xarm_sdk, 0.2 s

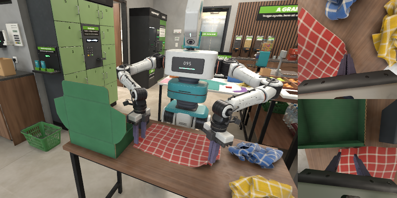R 531 -138 35, 0 0 -100, -98 17 0, 52. L 525 233 34, -1 0 -100, 70 72 -1, 3. Base. Camera 1186 205 558, -85 -38 -36, -42 91 2
right.set_servo_cartesian([531.0, -137.8, 35.2, 179.9, -0.1, -100.0])
right.set_gripper_position(344)
left.set_servo_cartesian([525.2, 233.0, 33.7, -179.6, -0.1, 136.0])
left.set_gripper_position(17)
base.move(0.0, 0.0, 0.0)

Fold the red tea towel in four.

right.set_servo_cartesian([530.7, -138.7, 28.2, 179.9, -0.1, -94.0])
left.set_servo_cartesian([525.3, 232.9, 33.7, -179.7, -0.1, 136.0])
base.move(-0.2, 0.0, 0.0)
